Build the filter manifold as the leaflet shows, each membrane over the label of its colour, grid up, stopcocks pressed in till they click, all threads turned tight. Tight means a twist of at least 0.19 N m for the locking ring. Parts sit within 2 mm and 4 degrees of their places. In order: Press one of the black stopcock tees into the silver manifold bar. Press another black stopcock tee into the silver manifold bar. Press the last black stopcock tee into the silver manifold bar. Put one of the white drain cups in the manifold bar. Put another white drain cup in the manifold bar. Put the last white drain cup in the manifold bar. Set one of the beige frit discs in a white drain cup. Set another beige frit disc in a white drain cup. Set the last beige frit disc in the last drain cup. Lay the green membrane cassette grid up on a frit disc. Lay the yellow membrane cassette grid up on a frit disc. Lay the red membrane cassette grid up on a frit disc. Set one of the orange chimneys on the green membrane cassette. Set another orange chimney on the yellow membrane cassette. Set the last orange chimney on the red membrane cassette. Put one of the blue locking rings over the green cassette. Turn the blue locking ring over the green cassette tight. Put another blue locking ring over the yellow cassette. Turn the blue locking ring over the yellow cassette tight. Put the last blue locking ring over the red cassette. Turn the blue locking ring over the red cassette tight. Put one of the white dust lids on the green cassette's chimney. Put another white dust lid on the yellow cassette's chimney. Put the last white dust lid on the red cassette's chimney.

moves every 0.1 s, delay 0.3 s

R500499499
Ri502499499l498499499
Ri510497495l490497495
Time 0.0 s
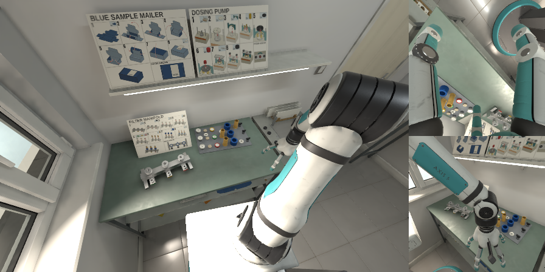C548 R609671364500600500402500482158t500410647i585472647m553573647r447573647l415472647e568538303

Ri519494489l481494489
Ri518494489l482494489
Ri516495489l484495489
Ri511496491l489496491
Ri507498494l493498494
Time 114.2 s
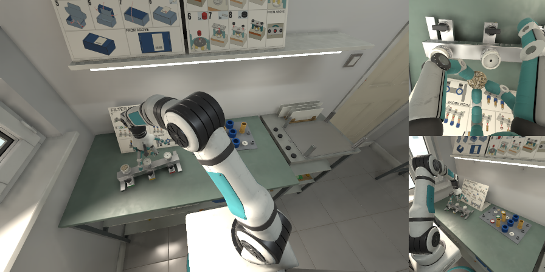C548 R431662365501600500412500547027t500479633i593470643m513517632r487517633l407470643e501551308

R501499499
hold
R501501499
R502509499
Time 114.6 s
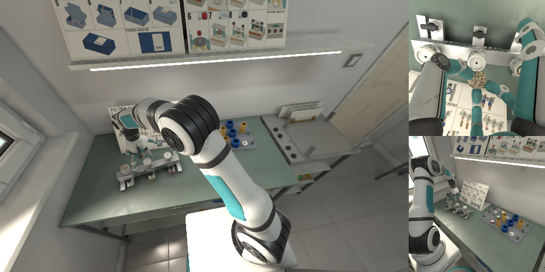C548 R426661361500600500409500542027t500479633i593470643m513517632r487517633l407470643e499552307

R502518499501499500500
R502523500
R501522499
R501517499
R501512499
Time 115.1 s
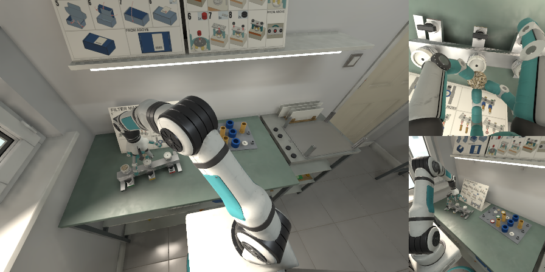C548 R426666361500600500409500542027t500479633i593470643m513517632r487517633l407470643e498553308

R502508500
R502506499
R501503499
hold
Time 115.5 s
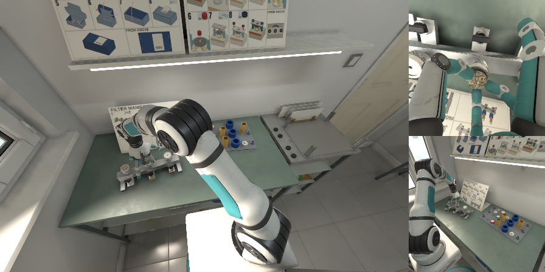C548 R426674361500600500409500541027t500479633i593470643m513517632r487517633l407470643e495557310

hold
Rt500501499m499499499r501499499
Rt500500501m500499500r500499500
Rt500499500m500501500r500501500
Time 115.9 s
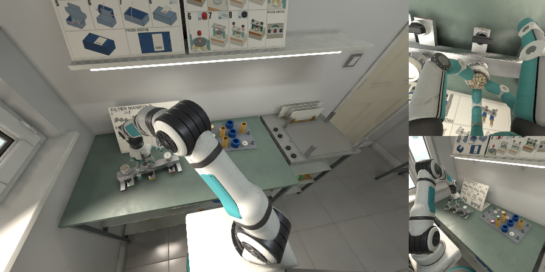C548 R426676361500600500409500541027t500479632i593470643m513518632r487517633l407470643e495557310

Rt500499500m501501500r499501500
Rt500498500
Rt500498500m501501500r499502500
Rt500494500i501500499m503505500r496505500l499500499
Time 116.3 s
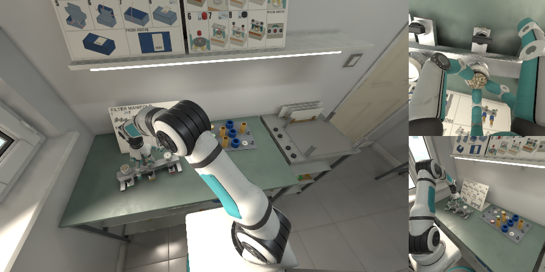C548 R426676361500600500409500541028t500479632i593470643m514518633r487518633l407470643e495557310

Rt500493500i509497494m505507500r495507500l490497494
Rt500495501i511496493m505507501r495507501l486495491
Ri514495491m503504501r498503501l488496492
R501498499i510496493m500500501r500500501l491497493
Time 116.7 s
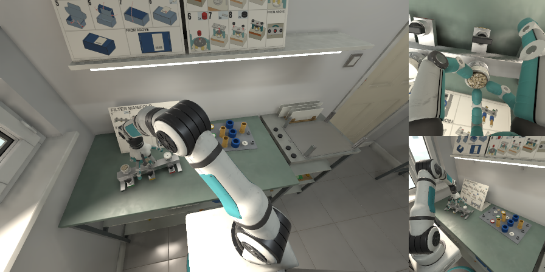C548 R426676361500600500409500541035t500474632i594470642m515520632r485520632l406470642e495557310

Ri508497494m499498500r501499500l493498495
R501493499t500501500i505499496m498497500r502498500l494498495
R502485499t500503499i502500498m499499499r501498499l498499498
R504479502t500501500i501500499m499499500r501499500l499500499
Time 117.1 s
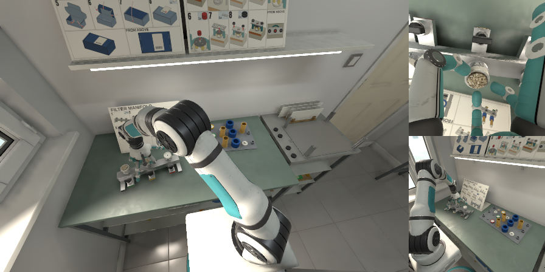C548 R426676361500600500409500541045t500471633i609464633m518525633r482525633l392465633e495557310

R508477506
R514480515500501500500
R523486524i503499497
R530490532500501500500
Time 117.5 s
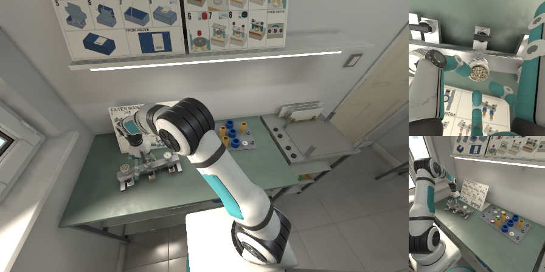C548 R427668363500600500409500541041t500472633i610464631m517523633r483523633l388464630e498554309

R534491537500501500500
R536491539500502500500
R536491538501503500500
R536492538501504500500
